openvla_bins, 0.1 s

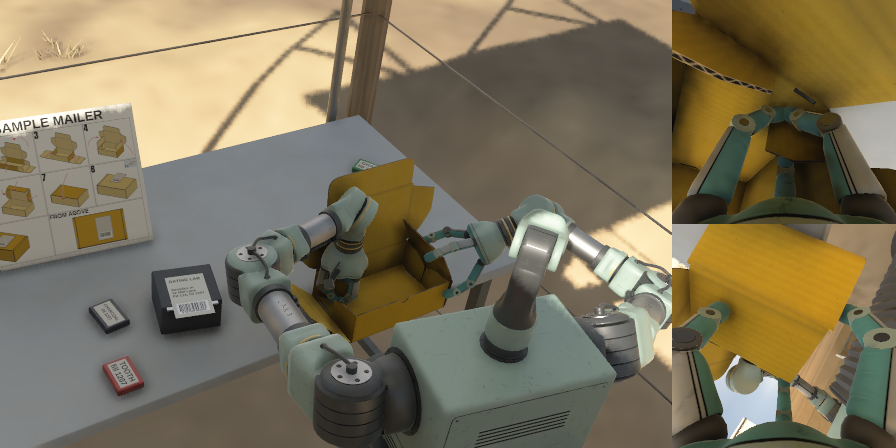R 206 83 1857, -90 41 11, 20 64 -74, 125, tips 0 -72 146, 59 35 146, -61 35 146. L 4 155 1870, -13 76 64, -98 -1 -19, 0, tips 0 6 146, 4 -2 145, -10 -2 145. Base. Camera 1291, 12 -78 -62

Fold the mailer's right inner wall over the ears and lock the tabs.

123 132 129 134 138 112 219 128 128 129 128 128 128 128 128 128 128 128 128 128 128 128 37 128 128 128 128 128 128 128 128 128 128 128 128
